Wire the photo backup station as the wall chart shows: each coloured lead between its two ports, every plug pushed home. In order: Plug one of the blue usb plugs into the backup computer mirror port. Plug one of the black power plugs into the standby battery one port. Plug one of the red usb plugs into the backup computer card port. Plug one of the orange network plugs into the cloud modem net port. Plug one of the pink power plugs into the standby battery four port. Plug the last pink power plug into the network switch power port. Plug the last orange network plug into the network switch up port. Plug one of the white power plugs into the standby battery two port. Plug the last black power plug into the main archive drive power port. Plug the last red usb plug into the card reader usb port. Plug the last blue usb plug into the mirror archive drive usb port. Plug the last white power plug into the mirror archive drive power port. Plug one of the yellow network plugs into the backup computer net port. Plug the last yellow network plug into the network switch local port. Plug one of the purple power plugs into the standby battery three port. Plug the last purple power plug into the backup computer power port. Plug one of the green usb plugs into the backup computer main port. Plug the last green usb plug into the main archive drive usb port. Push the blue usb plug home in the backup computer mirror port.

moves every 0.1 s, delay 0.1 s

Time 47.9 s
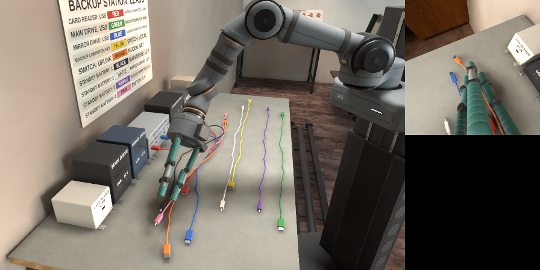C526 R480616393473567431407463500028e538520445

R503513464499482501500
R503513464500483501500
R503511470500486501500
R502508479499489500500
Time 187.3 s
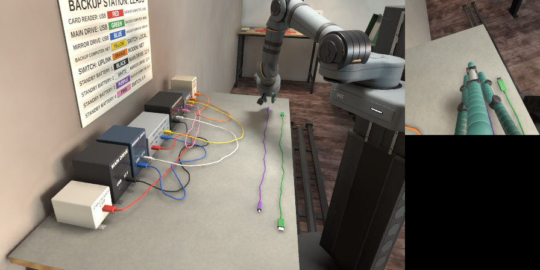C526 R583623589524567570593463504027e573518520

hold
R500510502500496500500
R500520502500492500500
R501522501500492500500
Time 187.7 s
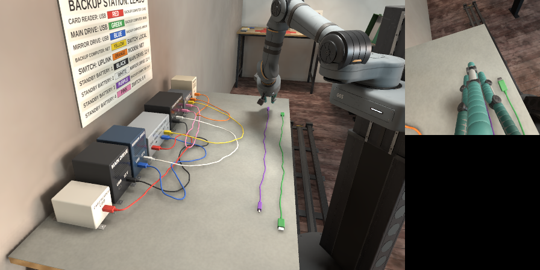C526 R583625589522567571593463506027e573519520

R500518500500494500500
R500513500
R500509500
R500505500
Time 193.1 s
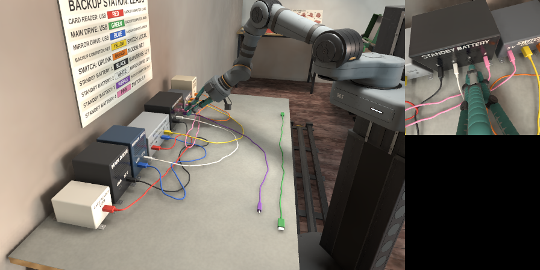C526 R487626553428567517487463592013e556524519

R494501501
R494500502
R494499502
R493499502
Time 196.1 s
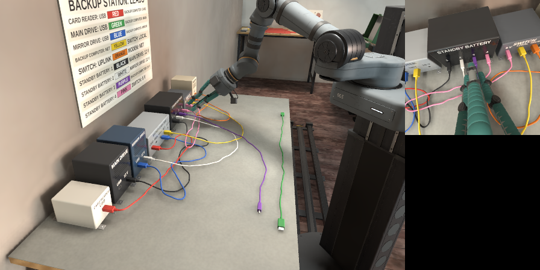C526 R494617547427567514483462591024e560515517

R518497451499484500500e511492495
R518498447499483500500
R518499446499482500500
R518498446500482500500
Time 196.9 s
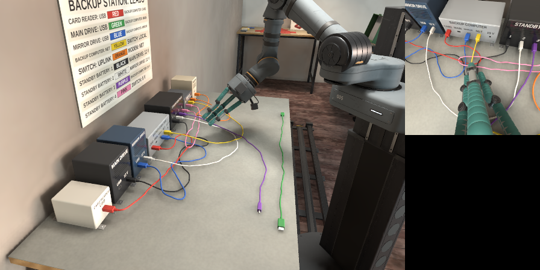C526 R509615503429567479443462573024e567508511

R519501447499482500500
R519501447499481500500
R519501448499481500500
R519500447500481499500
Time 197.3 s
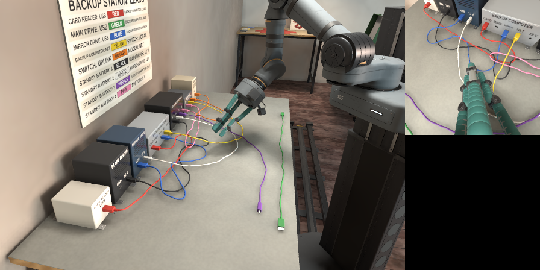C526 R517615481437567461426462555024e567507507

R520500447500482499500
R520501448500482500500
R519501449499481500500
R519501449499481499500
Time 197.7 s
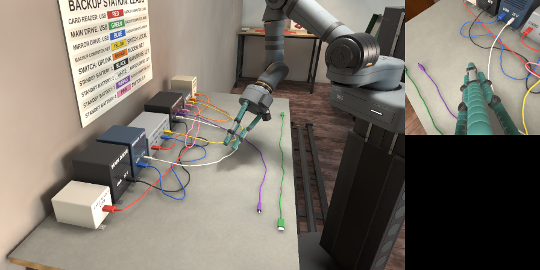C526 R526615458450567446414462533024e563507501

R519503450500483499500
R519506450500484500500
R518509452500485500500
R517511454500485500500
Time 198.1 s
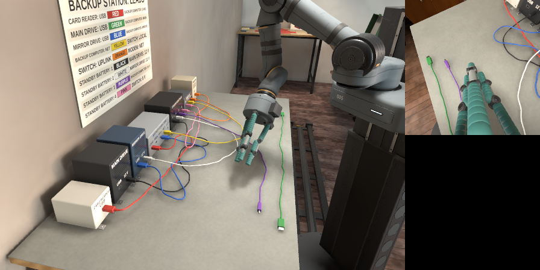C526 R534617436466567434408463510024e557508490

R517512456500486500500e492512465
R517512458500487500500
R514509465500490500500
R509507475500492500500
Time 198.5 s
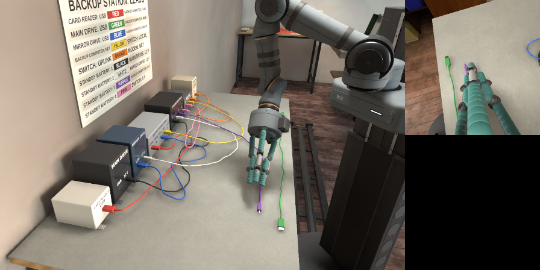C526 R541622417480567429408463491024e552514475

R505504487
R502501495
hold
R501500500
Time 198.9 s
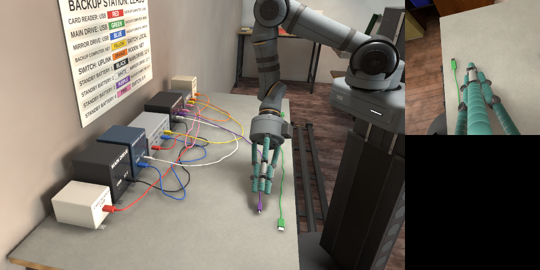C526 R543624412483567428408463486024e550516468

hold
hold
R500510499500499500500
R500520498
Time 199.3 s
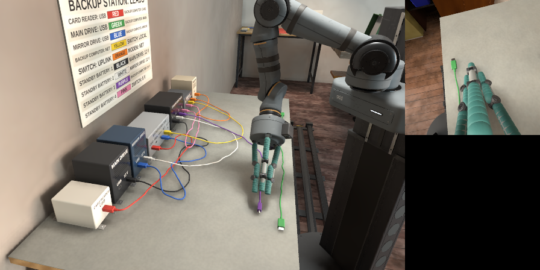C526 R543624412483567428408463486024e550516468

R499521498
R499517499
R500512500
R501508500
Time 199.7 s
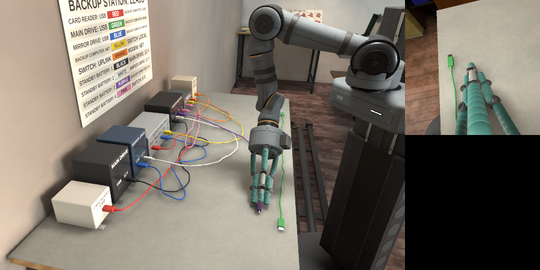C526 R543633411484567427408463486024e547524468

R500505500
hold
hold
R499503500501500499490
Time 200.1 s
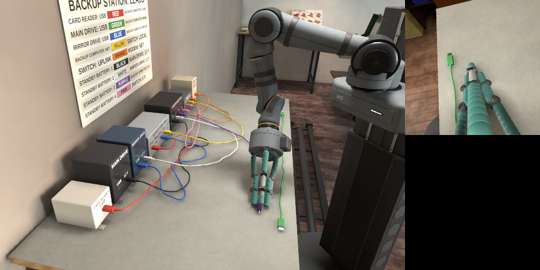C526 R543634411484567427408462486024e547526469

R499504500500500499490
R499504500500500500490
R500503499501500500482
hold
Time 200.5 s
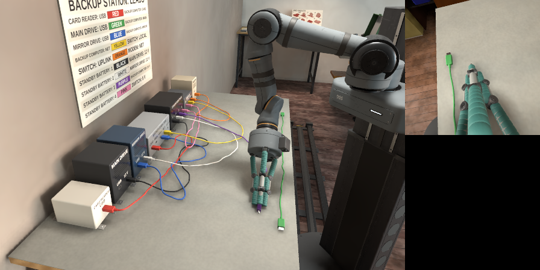C526 R543634411484567427408463486015e546527469

hold
R500488500
R498475502500502500500
R493471509500507500500
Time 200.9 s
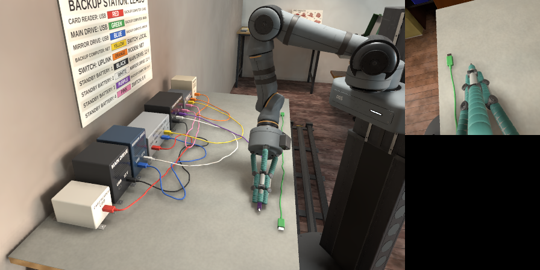C526 R542631412484567428408463486013e547525469

R489474516499512500500
R484478522499515500500
R481481525499517500500
R481484526500519500500e520483510
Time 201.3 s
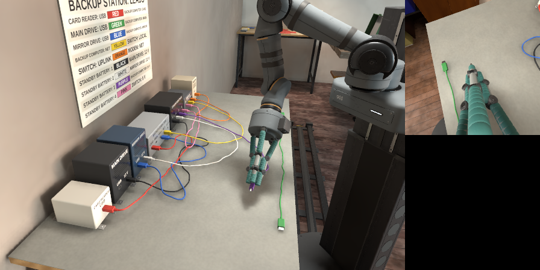C526 R537620419471567432407463504013e552513472

R481487526500519500500
R482491525500519500500
R482495526500519500500
R483498525500519500500
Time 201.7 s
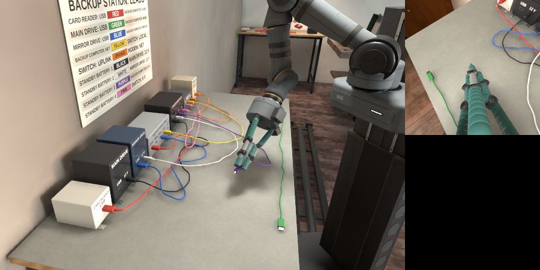C526 R529615430453567443412463530013e559507475

R484500524500519500500
R484500524500520501500
R483500524501520501500
R481500523501519500500
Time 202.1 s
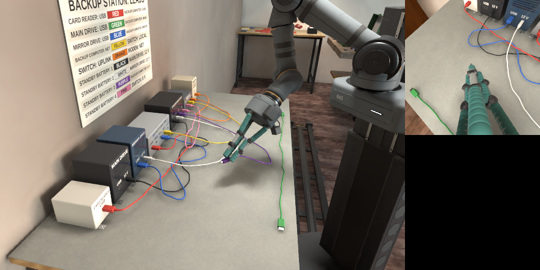C526 R522615441438567459424463554013e563507476

R478500522500519500500
R476500521500519500500
R474500520501520500500
R473499519501520500500
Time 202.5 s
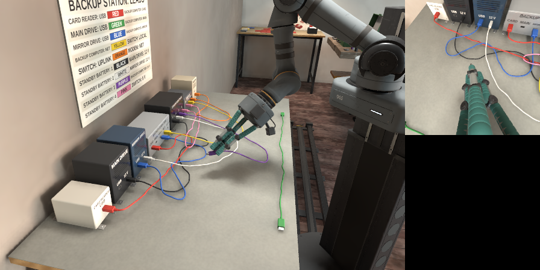C526 R512615451429567478442463573013e563507470

R473499519501520500500
R474500520501519500500
R474500520501519500500
R475500521501520501500
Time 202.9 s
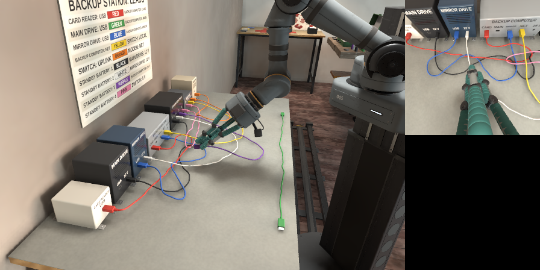C526 R501615460426568500466463586013e561506460

R477500523500519501500
R482499531500518500500
R487500540500518500500
R493500548501516500500
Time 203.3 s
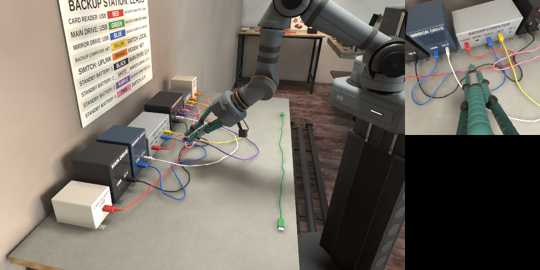C526 R492615472429567520491463592013e558508454

R497500552501513500500
R499499554
R499499553500499500500
R499499552500492500500
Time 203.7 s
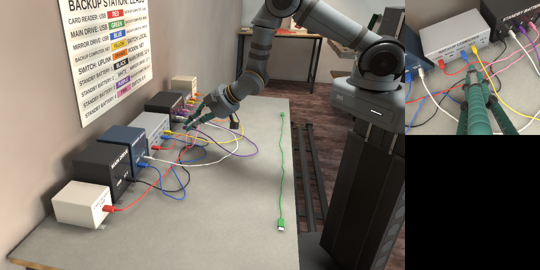C526 R491615494432567531505462592013e555509463

R499500549499488500500
R494504541499488500500
R487507531500490500500
R482509518
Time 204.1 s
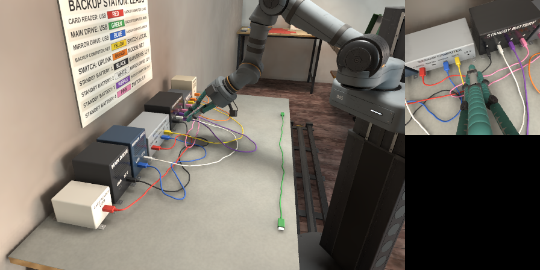C526 R489616514429567521491462592013e556510485

R483508508500498501500
R489505502e501513494
hold
R500500499
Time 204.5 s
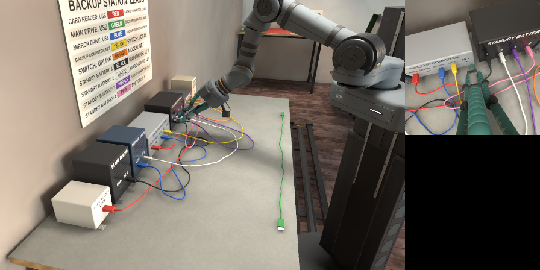C526 R482619518428567518488463592013e554515490

R500501500
hold
hold
hold
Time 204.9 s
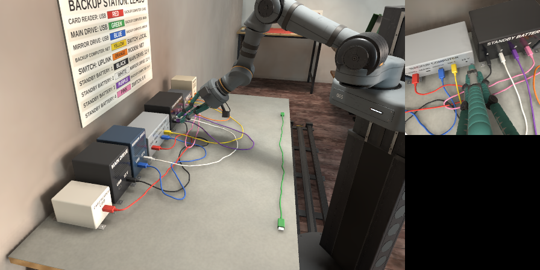C526 R483619518428567518488462592013e554516489

hold
R496508498
R493515495
R491516495
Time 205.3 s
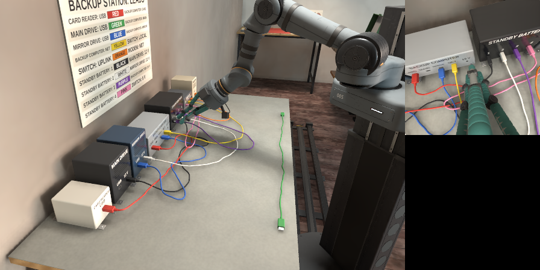C526 R482621517428567518488463592013e554517489

R491514496
R492510497
R493505499
R494502501
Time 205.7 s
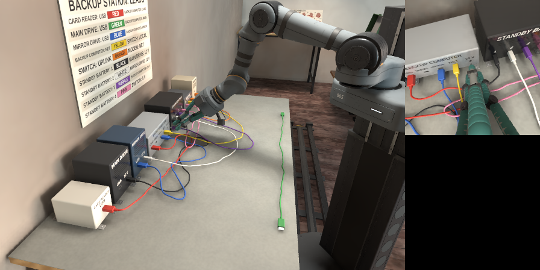C526 R478627516428567518488462592013e551523488

R495501501
R494500501499500500500
R493499501
R492499502
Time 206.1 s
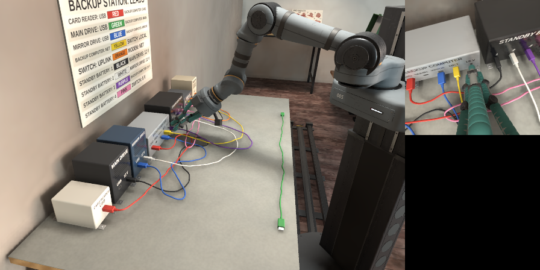C526 R476627516428567518489463592013e549524489

R490500502
R488500503
R487500503
R487500503
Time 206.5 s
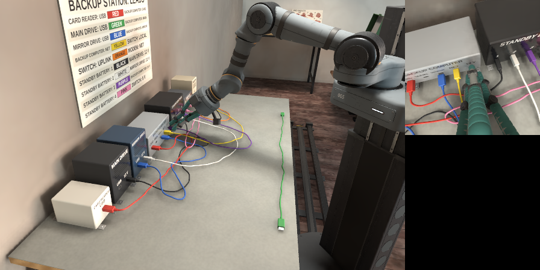C526 R474627517429568517488464592013e548524489

hold
hold
R496499500
R501499499
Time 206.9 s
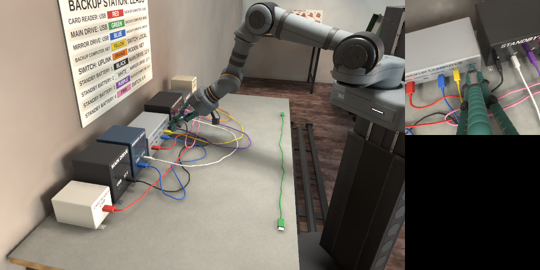C526 R474627517429568517488464593013e547524489

hold
hold
R501499499500500500511
hold
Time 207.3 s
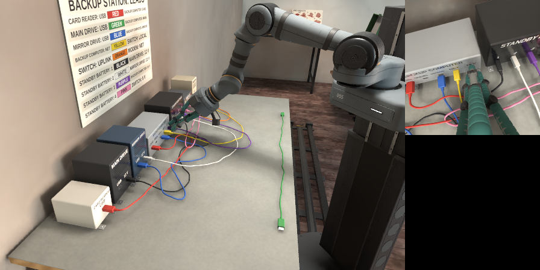C526 R474627517428567518489463592013e548524489

hold
hold
hold
hold
R509490499500500500506
